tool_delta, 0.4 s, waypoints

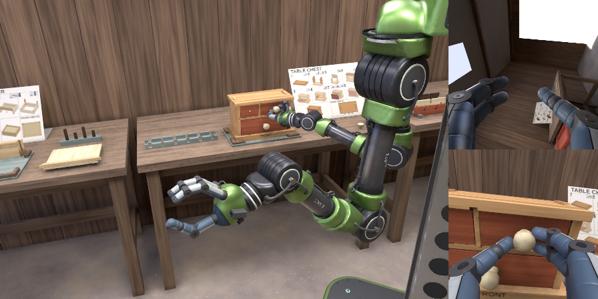R 218 534 1592, -22 0 98, 96 -20 22, 24, tips 0 -21 145, 12 20 146, -12 20 146. L -110 375 562, -86 -25 -44, -23 97 -11, 40, tips 0 29 145, 12 -28 147, -12 -28 147. Base. Camera 1489, -2 41 91, 100 5 0

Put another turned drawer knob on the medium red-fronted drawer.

R499500501500500454512t500494500i500507500m500507500 L500500500t500500500i500500500m500500500 B500500500
